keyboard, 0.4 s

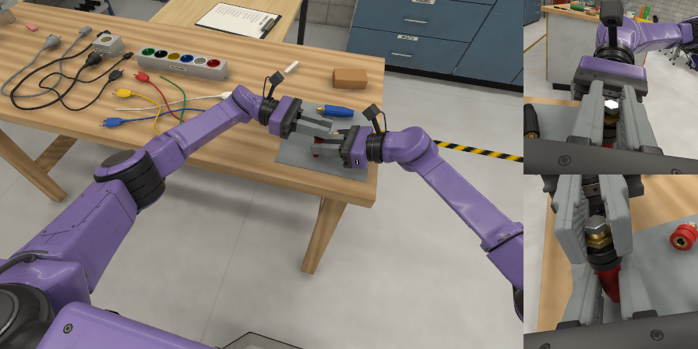R 139 535 477, -83 38 40, 43 0 90, 21. L 146 477 475, 92 0 -40, -40 -1 -92, 18. Camera 576, 0 81 58, 100 0 0

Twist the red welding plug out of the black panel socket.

R> x20 L> x18
